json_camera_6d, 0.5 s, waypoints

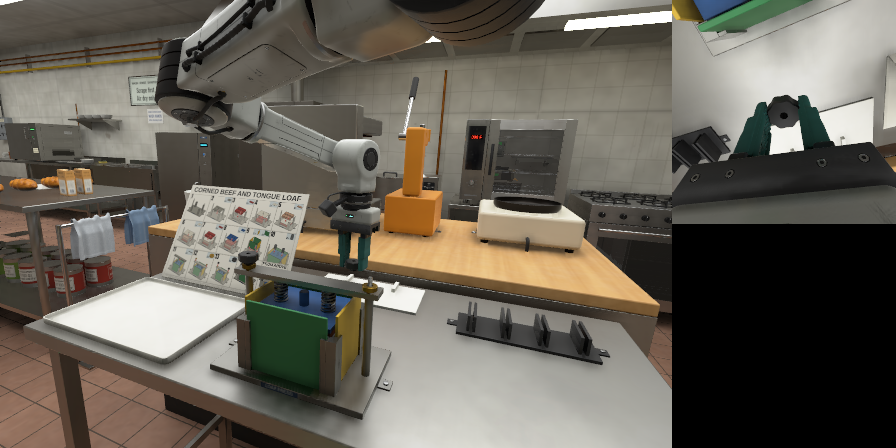R 39 83 755, -2 97 23, -86 -14 50, 34. Base. Camera 400, 3 -97 -22
{"arm": {"position": [0.039, 0.083, 0.755], "rotation": [-0.517, 0.186, -0.836, -0.856, -0.138, 0.499], "gripper": 0.034}, "base": [0.000, 0.000, 0.000]}

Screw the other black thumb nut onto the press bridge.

{"arm": {"position": [0.049, 0.057, 0.638], "rotation": [0.081, 0.222, -0.972, -0.997, 0.000, -0.083], "gripper": 0.000}, "base": [0.000, 0.000, 0.000]}
